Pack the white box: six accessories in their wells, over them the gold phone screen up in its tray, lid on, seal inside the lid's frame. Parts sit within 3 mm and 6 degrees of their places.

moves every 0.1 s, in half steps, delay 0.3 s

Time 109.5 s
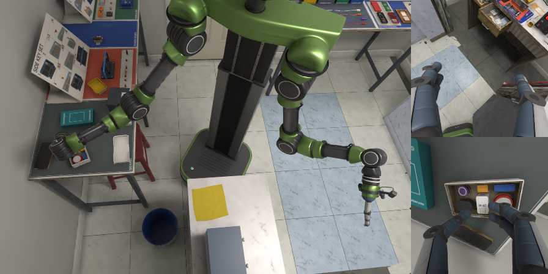C563 R352814395489597519548522415031t500476645i512524647m488524646e436753419 L688772314546577455437493423126t500575645i512426647m488426647e614778394

R542470502487486507500
R575464503480476512500
R599464504475468517500
R623470505472462523500
R640476504467456529500
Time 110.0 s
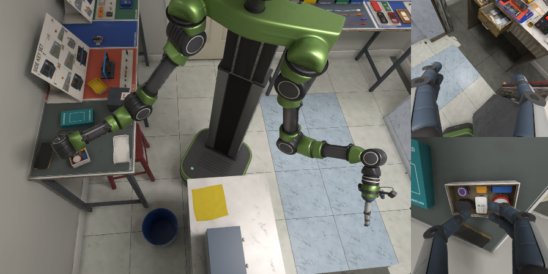C563 R356811395486598514552520417031t500476645i512524647m488524646e443761423 L688772314546577455437493423126t500575645i512426647m488426647e614778394

R653482505465452533500
R661488505467450537500
R663494507467450540500
R663500504468452544500
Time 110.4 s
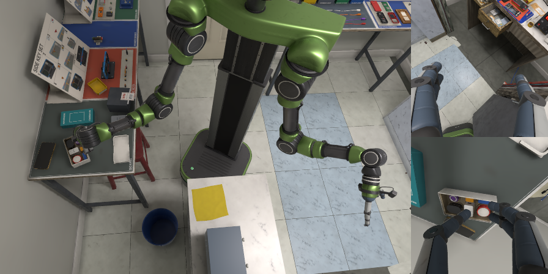C563 R372808394473596497564516425031t500476645i512524647m488524646e460773433 L688772314546577455437493423126t500575645i512426647m488426647e614778394

R649504504471456542500
R625508503477464536500
R589510502482474527500
R552508500
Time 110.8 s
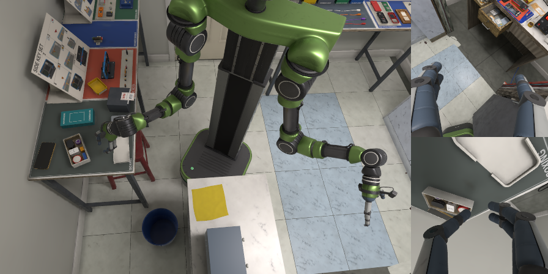C563 R396807394457586474577520440031t500476645i512524647m488524646e488782455 L688772314546577455437493423126t500575645i512426647m488426647e614778394

hold
hold
hold
hold
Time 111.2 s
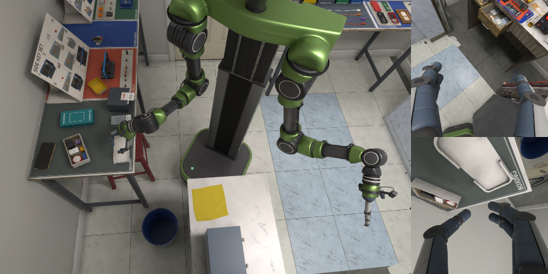C563 R409808394450577461581527448031t500476645i512524647m488524646e503780474 L688772314546577455437493423126t500575645i512426647m488426647e614778394

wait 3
R497502503
hold
R497502503
R497502503
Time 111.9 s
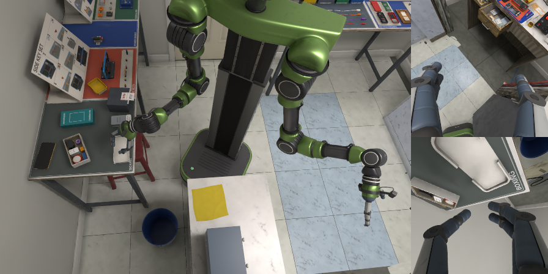C563 R410808393450576460582527449031t500476645i512524647m488524646e504780475 L688772314546577455437493423126t500575645i512426647m488426647e614778394

hold
hold
hold
hold
B499493500
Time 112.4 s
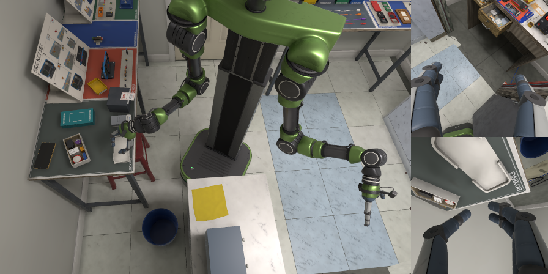C563 R409808394450576460582527449031t500476645i512524647m488524646e504780475 L688772314546577455437493423126t500575645i512426647m488426647e614778394

B497481501
B494466501
B492454501
B490444501
B489438502
